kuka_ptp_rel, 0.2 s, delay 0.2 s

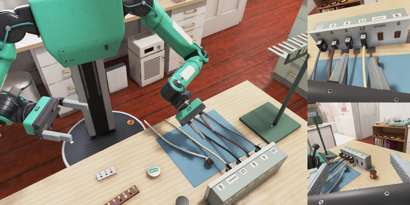R joints 18 39 -14 129 -105 43 -18, 528 -134 325, 55 83 -7, 83 -55 4, 110. L joints 18 42 -39 122 -15 -78 -136, 591 295 123, 86 29 -42, 13 -92 -38, 36. Torso joints 615. Camera 1031 -127 840, -65 30 -70, 42 91 0

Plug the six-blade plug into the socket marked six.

L: PTP_REL {A1 1.36, A2 -2.46, A3 -2.02, A4 -3.29, A5 -0.87, A6 -1.78, A7 -1.84}
L: GRIP(29.4)
